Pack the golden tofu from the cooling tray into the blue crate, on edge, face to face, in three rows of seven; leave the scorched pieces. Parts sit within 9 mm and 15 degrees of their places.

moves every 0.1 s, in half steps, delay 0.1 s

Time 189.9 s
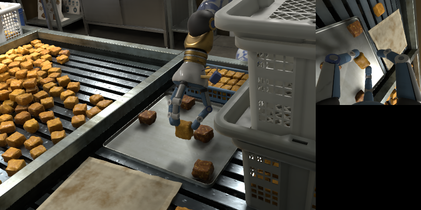C530 R503618441477578441405469496049t500467647i527516646m472517647e563535538

R520484607490452502500t500502500
R517490608490452502500
R517498608489452499500m501498499
R515502607490452497500
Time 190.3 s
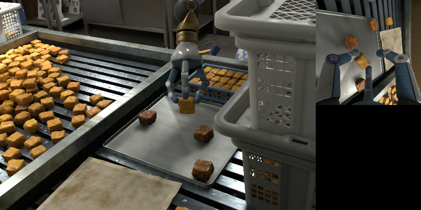C530 R508615465498572431413465466048t500468647i527515646m472517647e553529564

R515504607488452497500
R515504607489452495500
R515504607490452493500m501499500
R515506607490452493500e468526562
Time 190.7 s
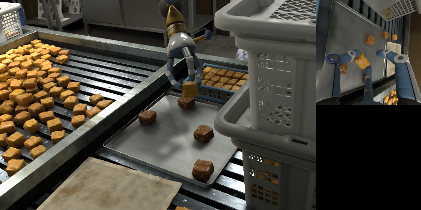C530 R512615485521566428427462444047t500468647i527515646m472516646e548531581

R513508608490452493500e467530555
R513506608491452491500e468532544
R514506604492452489500
R512506599494456490500
